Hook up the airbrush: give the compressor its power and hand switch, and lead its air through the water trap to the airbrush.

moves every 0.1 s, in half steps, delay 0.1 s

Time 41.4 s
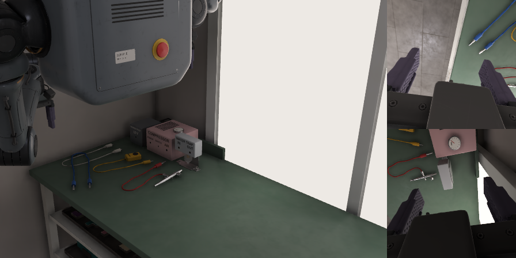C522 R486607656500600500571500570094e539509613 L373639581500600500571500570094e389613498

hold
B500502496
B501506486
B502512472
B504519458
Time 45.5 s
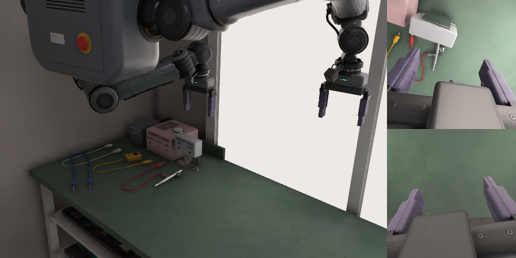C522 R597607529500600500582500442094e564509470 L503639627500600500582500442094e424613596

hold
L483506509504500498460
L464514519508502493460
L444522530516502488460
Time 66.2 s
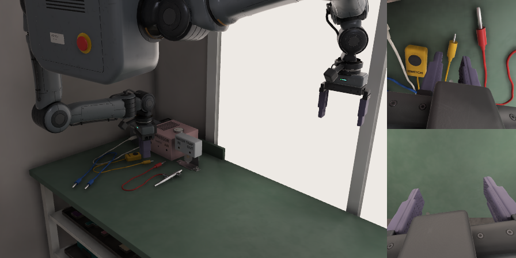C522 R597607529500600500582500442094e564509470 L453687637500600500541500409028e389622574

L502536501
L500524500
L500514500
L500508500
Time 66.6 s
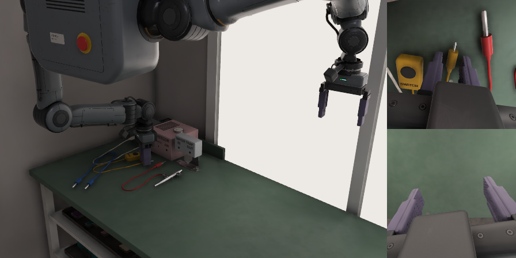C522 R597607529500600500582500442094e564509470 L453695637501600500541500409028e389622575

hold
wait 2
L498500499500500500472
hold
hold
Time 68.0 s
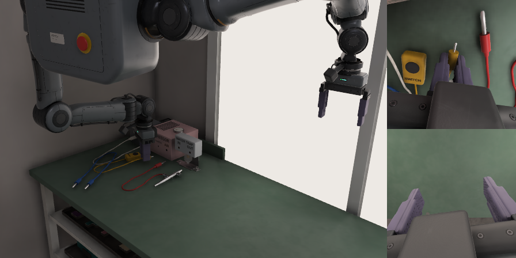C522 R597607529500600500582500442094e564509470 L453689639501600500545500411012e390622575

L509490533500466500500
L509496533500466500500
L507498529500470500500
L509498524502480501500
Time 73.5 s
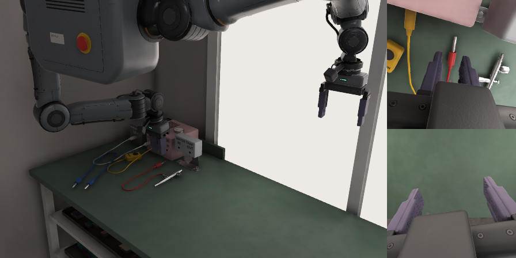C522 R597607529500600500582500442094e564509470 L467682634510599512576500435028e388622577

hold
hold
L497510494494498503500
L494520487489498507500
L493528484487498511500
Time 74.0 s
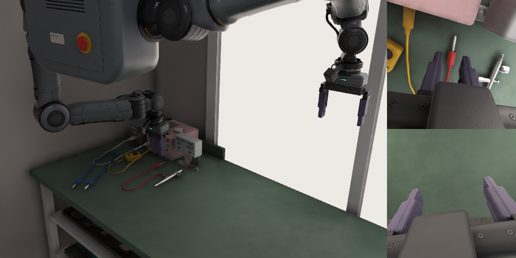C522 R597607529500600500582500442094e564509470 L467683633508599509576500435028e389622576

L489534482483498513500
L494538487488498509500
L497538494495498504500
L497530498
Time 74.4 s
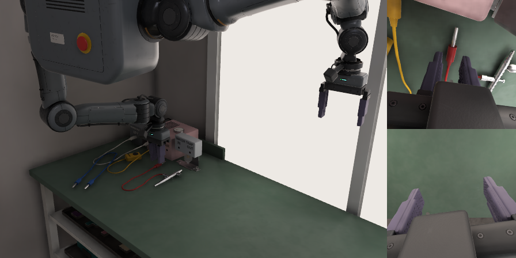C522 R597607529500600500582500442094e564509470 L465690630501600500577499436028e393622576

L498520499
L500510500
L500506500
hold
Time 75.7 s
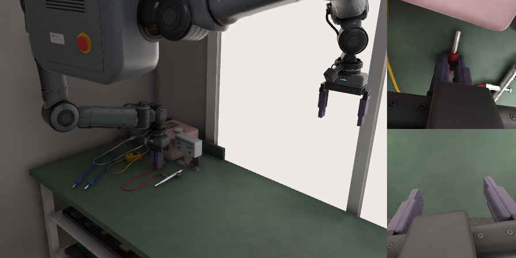C522 R597607529500600500582500442094e564509470 L465695630500600500577500437012e395622576

L503472499
L514456487500502500500
L535450467500506500500
L553452452500510500500
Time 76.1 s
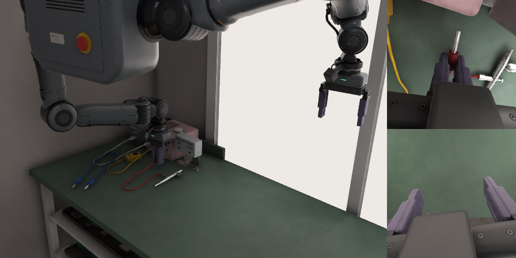C522 R597607529500600500582500442094e564509470 L467688628501600500577500436012e394622577

L565460443499512502500
L564470444499510502500
L557476456500508500500
L542484475500506500500
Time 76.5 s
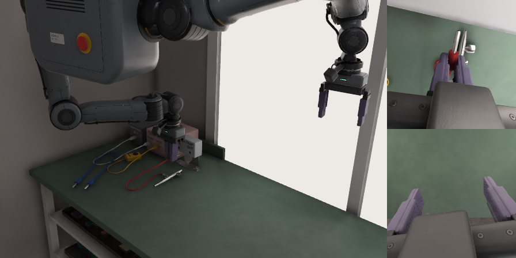C522 R597607529500600500582500442094e564509470 L481680616500600500571500430012e397621581

L525492493
L514496503
L507500504
hold
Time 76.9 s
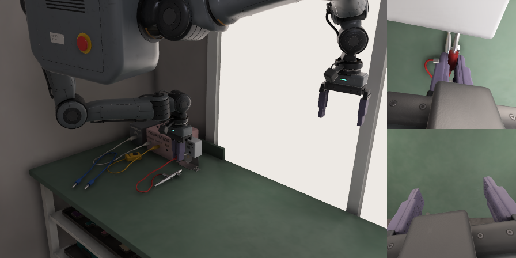C522 R597607529500600500582500442094e564509470 L486679615499600500570500428012e402621582

L501500503
hold
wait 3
L503500502498500499500
L504500505
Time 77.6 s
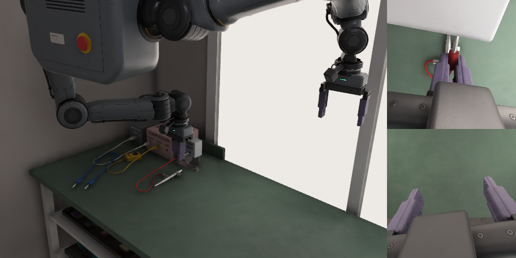C522 R597607529500600500582500442094e564509470 L486679615500600500570500428012e403621582

L508500507
L509498508501500498500
L508498509
L508498509501500498500
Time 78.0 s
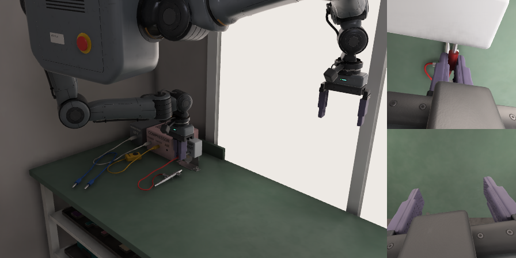C522 R597607529500600500582500442094e564509470 L487678616501600500570499429012e404621582

L508496507
hold
hold
L508498509
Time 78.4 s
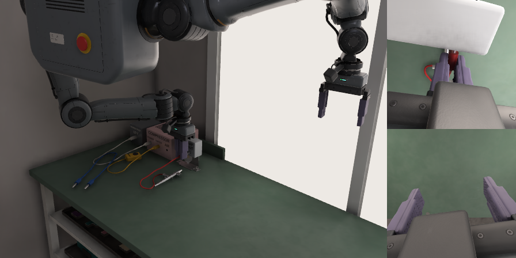C522 R597607529500600500582500442094e564509470 L488679617501600499570499429012e405620583

L516498516
L520496518
L522492522504500498500
L524490523505500496500
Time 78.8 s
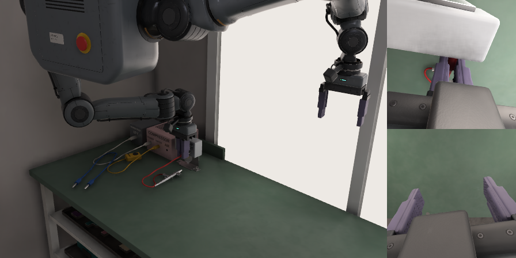C522 R597607529500600500582500442094e564509470 L490678619500600499570499429012e408620584

L525490525507498492500
L526488526
L527486529507500492500
L531486531
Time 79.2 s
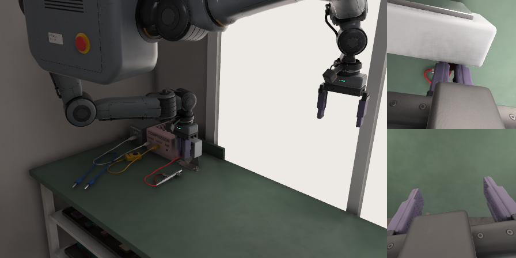C522 R596608528500600499582500442094e564509470 L491678620500600499570499429012e409619585

L531486531
L531486531
L531486531508498491500
L531486531
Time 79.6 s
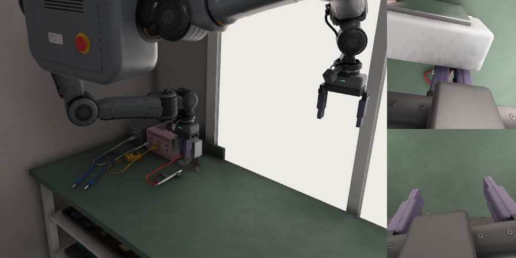C522 R596608528500600499582500442094e564509470 L492678621500600499570499429012e411619585

L529484530
L529484530509500492500
L531484531
hold
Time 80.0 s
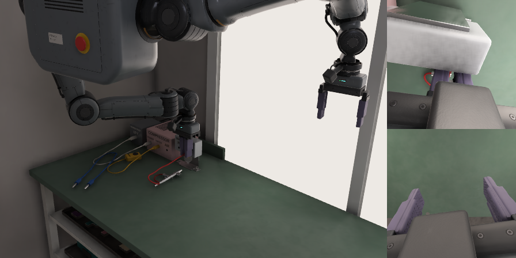C522 R596608528500600499582500442094e564509470 L492679621500600500570500429012e411619586

L529484530
L522488522506500494500
L512494511502500497500
L504498505501500498500
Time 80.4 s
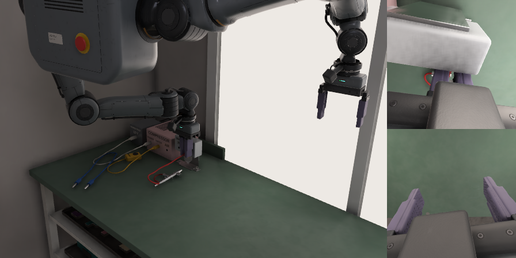C522 R596608528500600500582500442094e564509470 L492679621500600500570500429012e411619585

L500500500500500500500
L498500499
hold
hold
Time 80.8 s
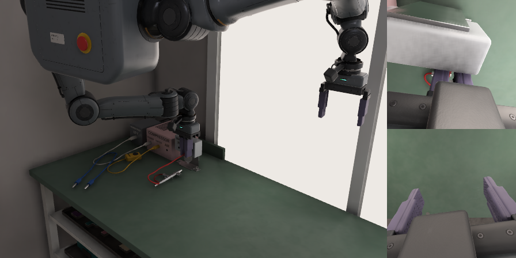C522 R597607529500600500582500442094e564509470 L492679621500600500570500429012e410619585

L499500497500500500516
hold
hold
hold
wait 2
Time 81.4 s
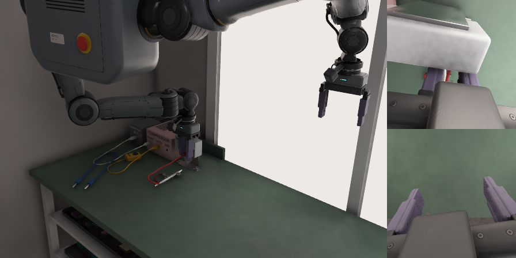C522 R597607529500600500582500442094e564509470 L492678621500600500570500429028e410619585

L499498502
L495480497
L491462492500502500500
L480460491500512500500
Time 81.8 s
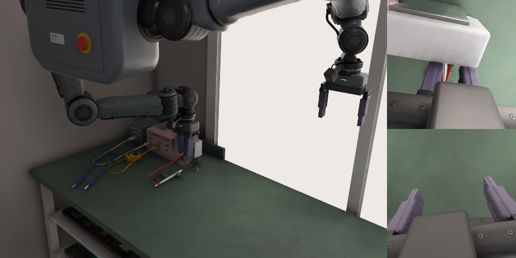C522 R597607529500600500582500442094e564509470 L491674620500600500570500428028e408620585

L469468489498522499500
L463482488498528499500
L461494487500534500500e462506490
L459502488500538500500e461504487
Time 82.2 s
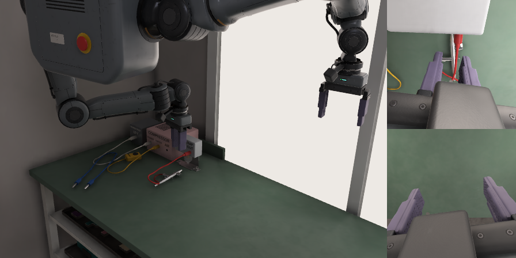C522 R597607529500600500582500442094e564509470 L484670618501600499553499415028e400621583

L458504490498538499500e462504478
L458504490498536499500
L458502490498536499500
L459502488501536498500
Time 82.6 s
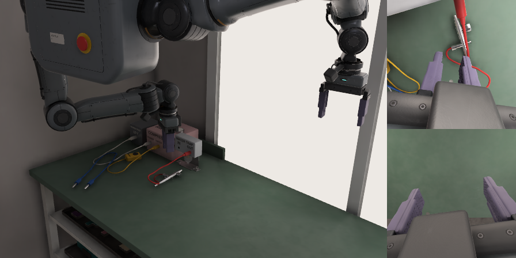C522 R597607529500600500582500442094e564509470 L475670616501600498531498405028e394622579

L459504488501536498500
L458504490498536499500
L458502490498536499500
L459502488500538500500
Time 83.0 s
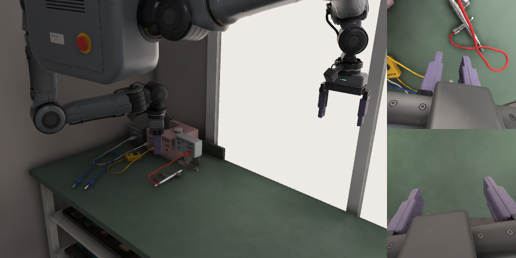C522 R597607529500600500582500442094e564509470 L465671613502600497499497400028e384621571

L457504487500538500500
L458504490498536499500
L458504490499536497500
L459506488501536498500
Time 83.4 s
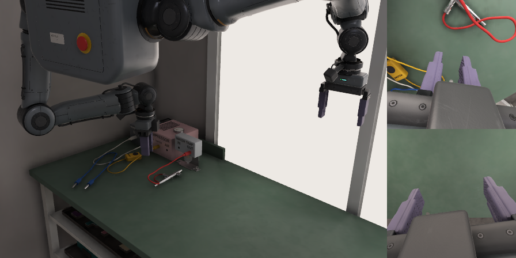C522 R597607529500600500582500442094e564509470 L455672610502600496471497404028e378619563

L459508488500536500500
L459508491498536499500
L460508489498536499500
L459508488501538498500
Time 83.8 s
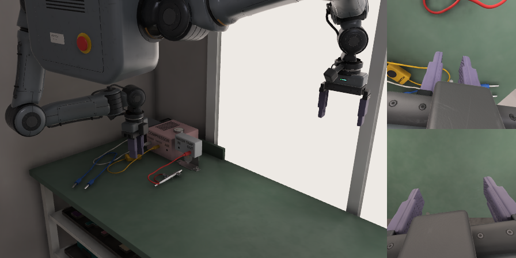C522 R597607529500600500582500442094e564509470 L447673608502600495448497414028e375618557

L458510490501538498500
L458510490500536500500
L460510489498536499500
L459510488498536499500
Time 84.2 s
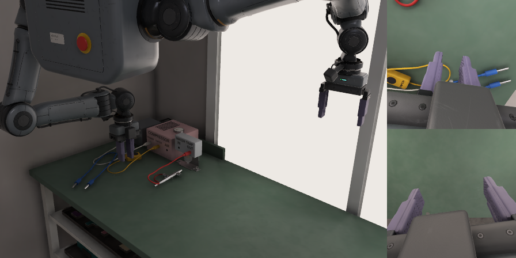C522 R597607529500600500582500442094e564509470 L438675606502600495426498433028e371614550

L459510488500536500500
L458510490501536498500
L458510490499536497500
L459510488498538499500
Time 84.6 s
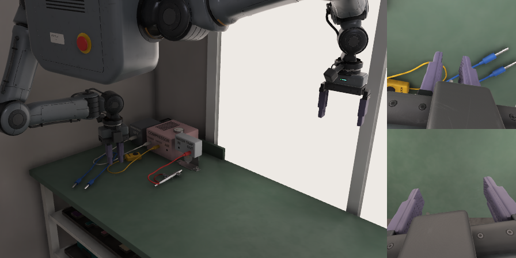C522 R597607529500600500582500442094e564509470 L429677603501600494410499456028e368611543

L460510489500538500500
L459508491501536498500
L456508489498536499500
L459510488498536499500
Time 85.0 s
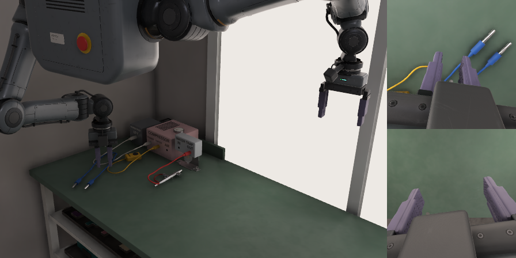C522 R597607529500600500582500442094e564509470 L419679601500600493401499483028e367607537

L460510489501536498500
L463508493501532498500
L467508493500526500500
L481506494498518499500
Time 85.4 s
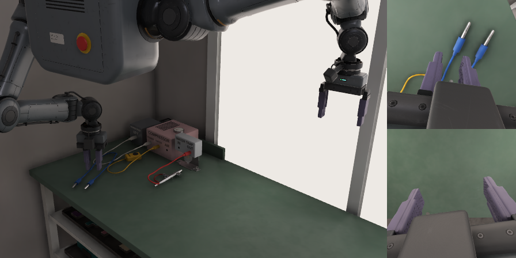C522 R597607529500600500582500442094e564509470 L411682598500600493401501511028e365604532

L488502498500512500500
L497500498500506500500
L496500500
hold
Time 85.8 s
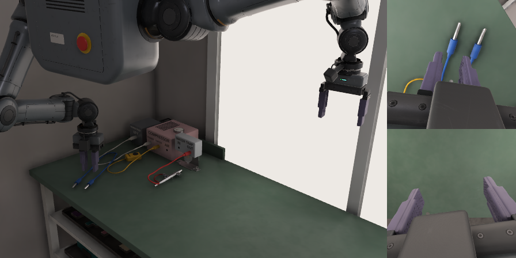C522 R597607529500600500582500442094e564509470 L409682598499600493401501517028e365603532

hold
hold
L501512503500506500500
L502524505500512500500
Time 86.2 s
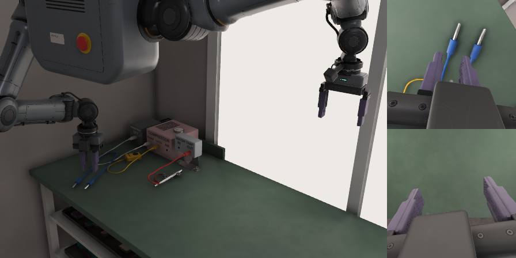C522 R597607529500600500582500442094e564509470 L409682598499600493402501517028e365603532

L502532505499514502500
L501536503499514502500
L502538501e460502542
L500534500e470500533
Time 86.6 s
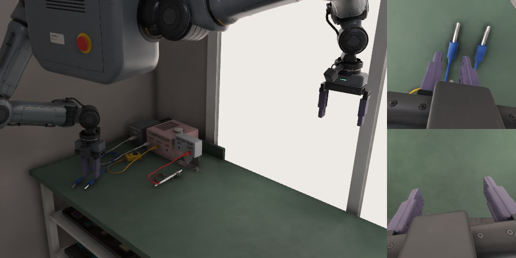C522 R597607529500600500582500442094e564509470 L409691599498600493404500528028e355605543

L499526497e480500523
L500516500e488502514
L500508500e492500507
L500504500e496500502
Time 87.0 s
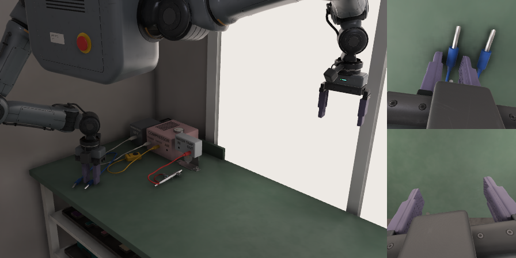C522 R597607529500600500582500442094e564509470 L409695599498600493404500527028e352606546

Le497500501
hold
hold
L500500500500500500472
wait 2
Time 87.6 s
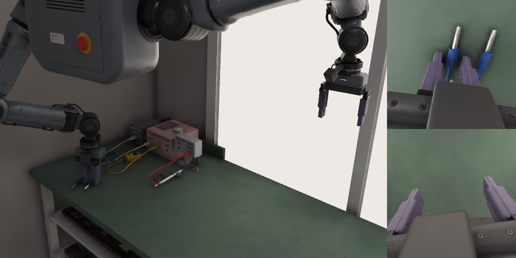C522 R597607529500600500582500442094e564509470 L409695599498600493404500527028e352606547

hold
hold
hold
L502488501
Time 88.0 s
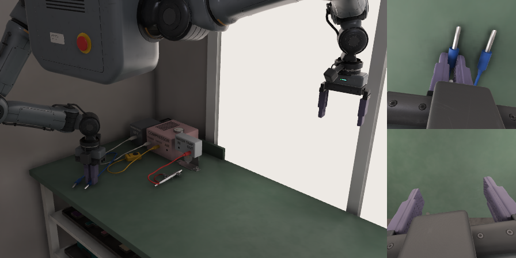C522 R597607529500600500582500442094e564509470 L409695599498600493404500527012e352606547

L504468500
L509460500500494500500
L515466502500482500500
L523478504500472500500
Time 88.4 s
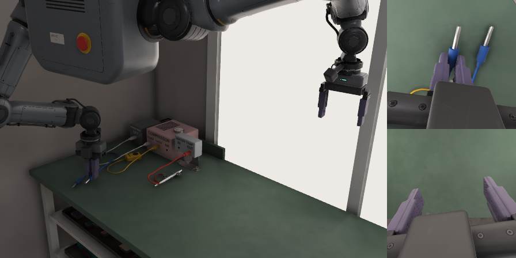C522 R597607529500600500582500442094e564509470 L411688599499600493402500521012e359606540

L528486507500466500500
L530492508500464500500
L533494507500462500500
L533494507500462500500
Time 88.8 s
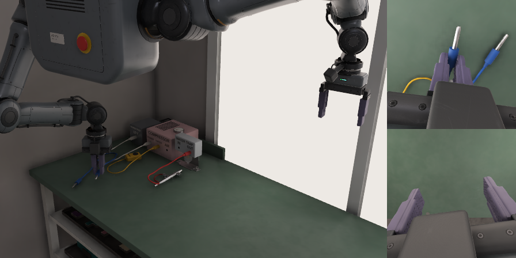C522 R597607529500600500582500442094e564509470 L417686600501600492400500494012e365607538

L531494506500464500500
L531494506500464500500
L532494509502464501500
L532496509500464500500
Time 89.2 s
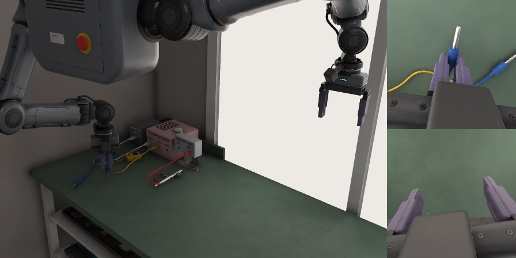C522 R597607529500600500582500442094e564509470 L425684602502600493406500466012e366609541

L529496510500464500500
L531496511500462500500
L529496514500464500500
L528496516500464500500
